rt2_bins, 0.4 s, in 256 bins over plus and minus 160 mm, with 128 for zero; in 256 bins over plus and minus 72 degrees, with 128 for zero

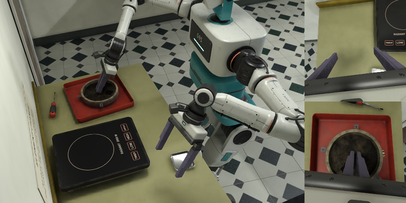R 562 -220 52, 43 0 -90, 0 -100 0, 9. L 411 403 212, 45 13 -88, 19 -98 -5, 120. Base. Camera 645 972 1035, -22 -71 -68, -96 29 0

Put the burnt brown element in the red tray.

0 128 128 116 128 128 128 254 128 128 128 128 128 128 14 128 128 128
